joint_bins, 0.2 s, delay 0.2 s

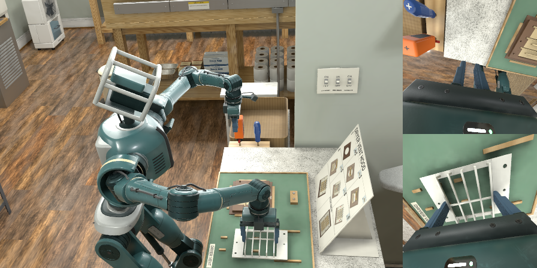R joints 111 39 -125 95 -75 68 140, 488 -217 56, -1 -1 -100, 100 -2 -1, 99. L joints 99 72 -83 119 100 -102 47, 372 315 173, 0 -1 -100, 0 -100 1, 20. Torso joints 369. Base. Camera 558 -1447 1267, -16 83 -53, 99 13 -9

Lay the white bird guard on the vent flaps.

125 110 139 132 127 130 99 204 128 128 128 128 128 128 129 47 128 128 128 128
